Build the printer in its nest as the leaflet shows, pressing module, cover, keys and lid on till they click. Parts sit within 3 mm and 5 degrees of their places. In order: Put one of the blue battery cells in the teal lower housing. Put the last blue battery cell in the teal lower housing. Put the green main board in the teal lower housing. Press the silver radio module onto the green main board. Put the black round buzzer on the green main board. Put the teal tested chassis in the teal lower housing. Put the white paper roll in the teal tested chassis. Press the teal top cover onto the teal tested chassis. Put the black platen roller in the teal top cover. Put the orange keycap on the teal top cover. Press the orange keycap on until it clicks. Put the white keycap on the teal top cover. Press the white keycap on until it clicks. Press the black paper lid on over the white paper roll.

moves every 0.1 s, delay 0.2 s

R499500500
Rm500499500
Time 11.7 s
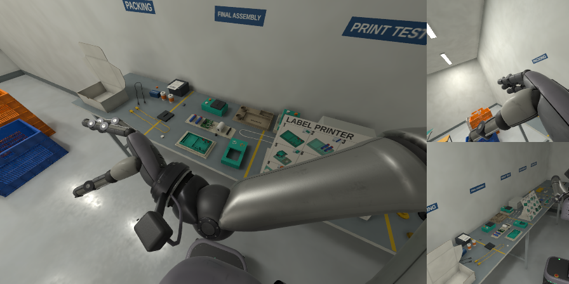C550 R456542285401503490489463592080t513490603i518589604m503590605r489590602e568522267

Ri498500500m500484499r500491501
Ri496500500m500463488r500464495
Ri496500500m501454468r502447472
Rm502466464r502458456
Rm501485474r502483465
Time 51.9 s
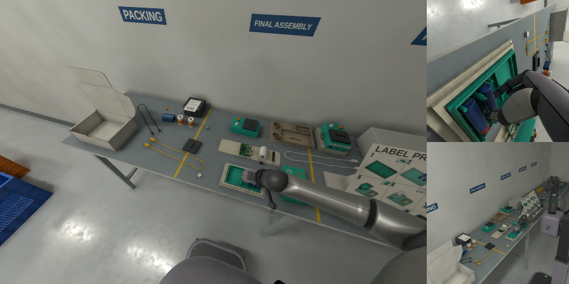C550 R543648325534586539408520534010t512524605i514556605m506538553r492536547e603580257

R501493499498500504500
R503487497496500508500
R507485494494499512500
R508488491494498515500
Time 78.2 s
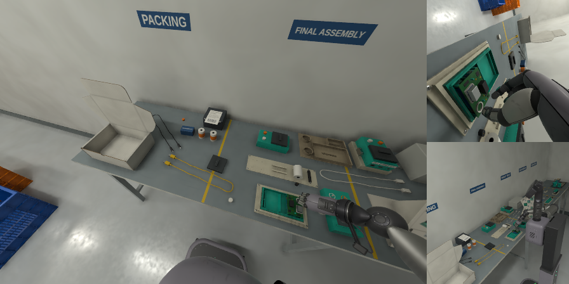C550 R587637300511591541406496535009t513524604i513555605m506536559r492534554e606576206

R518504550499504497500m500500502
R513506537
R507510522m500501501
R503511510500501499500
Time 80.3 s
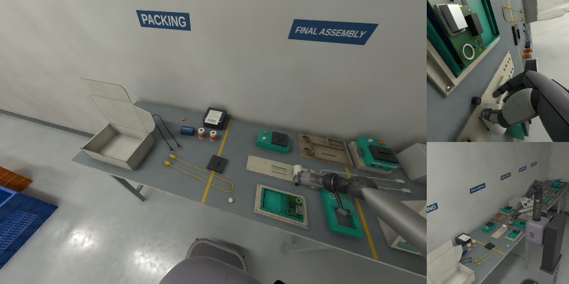C550 R595646320516591539408500539014t512521604i513558605m506537562r492534555e610577229

R499507500
hold
hold
hold
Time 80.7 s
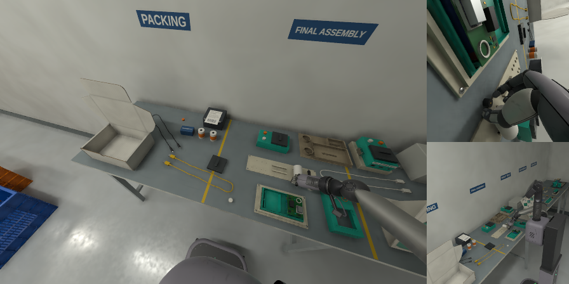C550 R595651320517591539408500539014t512521604i513558605m506537562r492534555e610577230

Rt500505500i500496500
hold
Rt500505500i500495500
Rt500504500i500495500
Rt500504500i500495500
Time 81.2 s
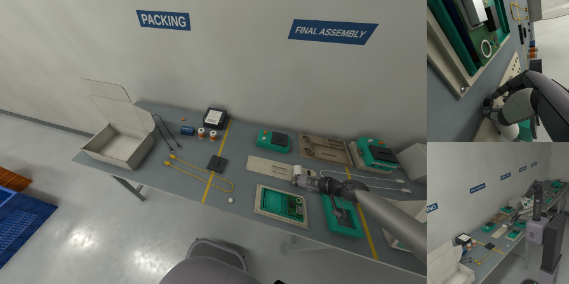C550 R595651320517591539408500539008t512525604i513555605m506537562r492534555e610577230

Rt500504500i501495500
Rt500501500i500498500
Rt501505498i501495498m500500499
Rt501510496i501491496m500500497r500500498
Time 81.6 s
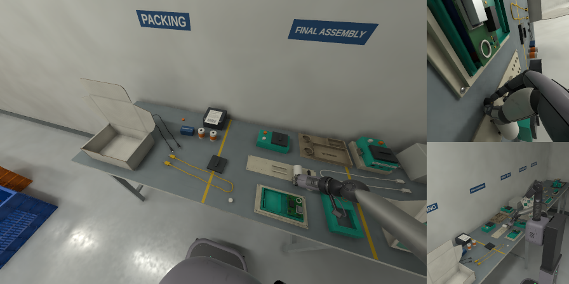C550 R595651320517591539408500539004t512527605i513551606m506537562r492534555e610577230

Rt501512496i502489496
R499493500m500500497r500500497
R499482500m500500497
R498467498500501500500t501510497r500500498
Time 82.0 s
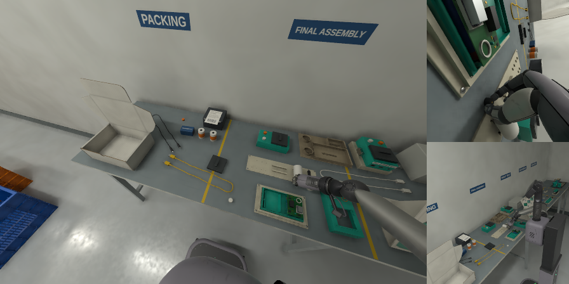C550 R595650320517591539408500539002t512529604i513550605m506537559r492534553e610577230

R496454495m500500497r500500498
R493453487500508500500
R489464478500518500500m500500498r500500498
R484479468500527500500m500500498r500500498
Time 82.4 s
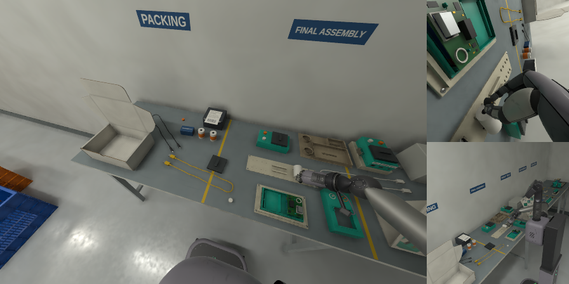C550 R594637318518591538409500542002t512528604i513550605m506537556r492534550e610574223

R480490462500532500500
R480500463500530501500
R484511471501524501500t502510497m500501499r500501499
R489519481500516501500e496499485
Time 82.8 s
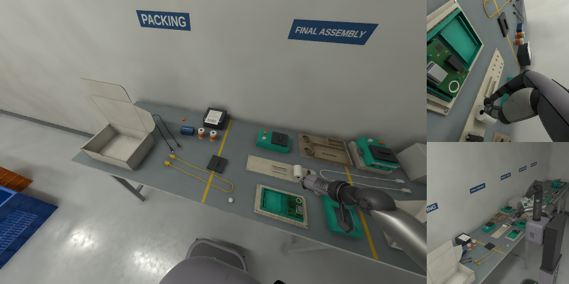C550 R589632306530591530429501570002t512528604i513550605m506537554r492534548e606576207

R494522491500508500500e499498497
R497517497
R499510500r500501499
hold
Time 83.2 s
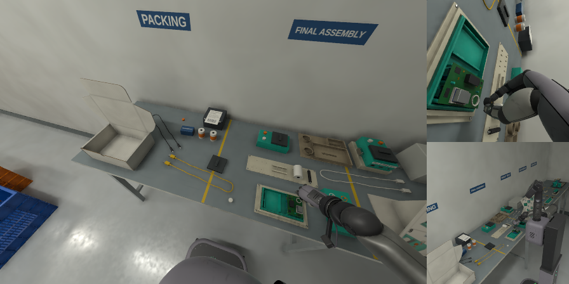C550 R586638300534591526439500580003t513528604i513550605m506538553r492535548e605576203

hold
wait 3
R499499501
R499500502
hold
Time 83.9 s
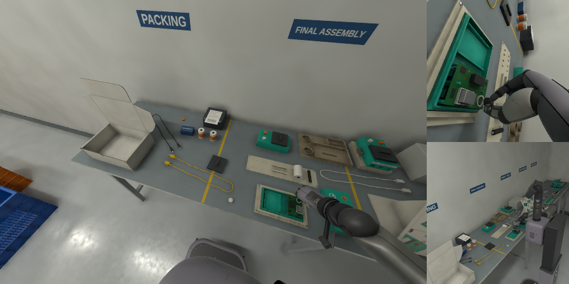C550 R586639300534591525439500579003t513528604i513550605m506538553r492536547e605576204

R500500501
hold
hold
hold
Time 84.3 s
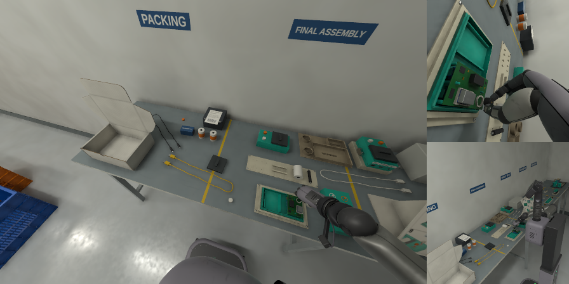C550 R586639301534591525439500579003t513528604i513550605m506538553r492536547e605576204

R499500499501501500500
R499501498502500500500
R499502498502500500500
R499503499
R499504501
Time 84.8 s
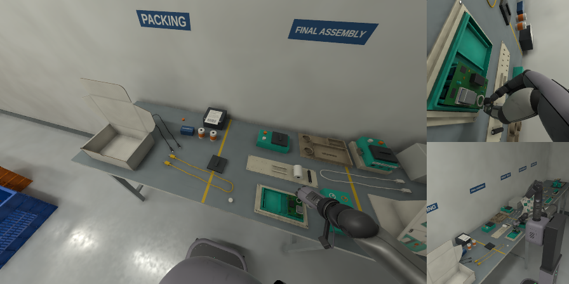C550 R586640300534590527440499580003t513528604i513550605m506538553r492536547e605576203

R499506501
R499507501
R499506500
hold
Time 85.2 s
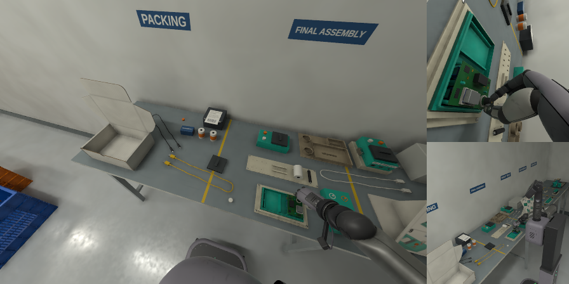C550 R586642300534590527440498580003t513528604i513550605m506538553r492536547e605577204

R499501500
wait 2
Rt501508498i501493498
Rt500503499i500497499
Rt500499500i500501500
Rt500498500i500502500
Rt500497500i500503500
hold
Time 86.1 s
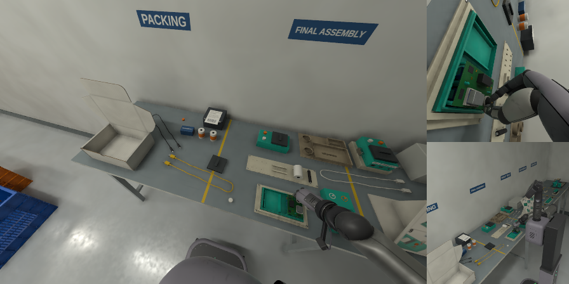C550 R586643300534590527440498580005t513527604i513551605m506538553r492536547e605577204

Rt500498500i500502500m500500501r500499501
Rt500498500i500502500m500499504r500499504
R499498501m500500505r500498506
R499488501m499500505
R499474501m499501503r500500504
R500456502m500500502r500500503
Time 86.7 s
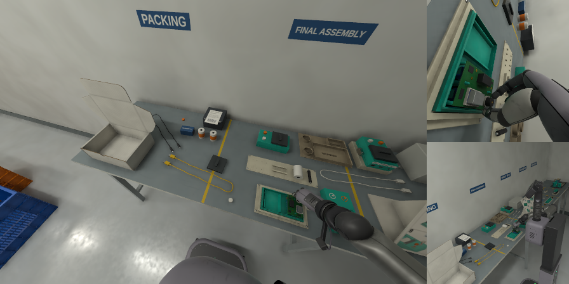C550 R586643300534590527440499580010t512524604i513555605m506537557r492534552e605577204

R500444505i499500500m500500502
R503437512
R505435520
R507435526m500500501
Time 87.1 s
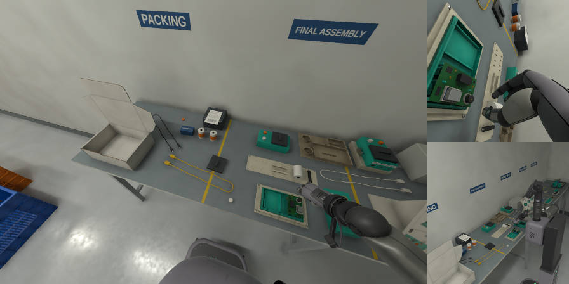C550 R587627301534590527440498580010t512523604i513556605m505537560r492534555e604576201

R507435530
R508435531
R508435531m500499501
R508436530
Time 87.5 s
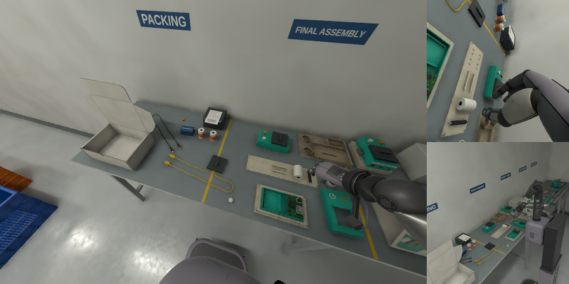C550 R589604310533590527439499580010t512523604i512556605m505537561r492534555e608573212

R507439528
R506447525
R504457520
R503470514
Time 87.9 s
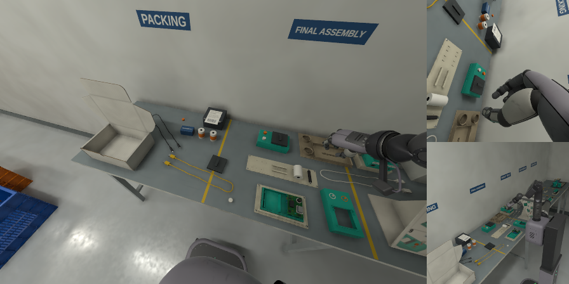C550 R593582321533590527439499580010t512523604i512556605m505536562r492534555e609565225

R501481508
hold
R500496501
hold
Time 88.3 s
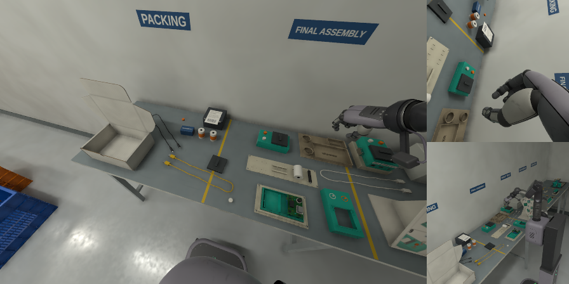C550 R594572325533590527439499580010t512523604i512556605m505536562r492534555e609561231

hold
hold
hold
B500497500
B500492500
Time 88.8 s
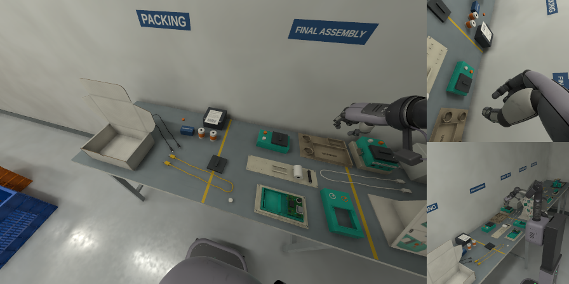C550 R594571325534590527439498580010t512523604i512556605m505536562r492534555e609561231

B500486500
B499481500
B499475500
B499469500
